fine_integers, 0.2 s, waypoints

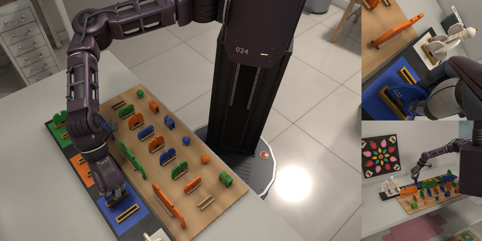R 556 -268 858, 18 -12 -98, 50 87 -2, 2, tips 13 32 105, 20 47 105, 5 45 105, -8 35 47, -18 35 42. Base. Camera 791 -8 1536, -59 -19 -79, -29 96 -1
55564,-26756,85822,7508,28369,-1097,168,1271,3197,10506,1994,4704,10516,537,4547,10509,-805,3529,4673,-1825,3522,4236,0,0,0

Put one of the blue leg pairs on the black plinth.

55372,-26814,84622,7072,27700,-1598,0,1220,4302,10123,1921,4327,10373,432,3918,10187,-819,3456,4727,-1783,3476,4281,2,0,1
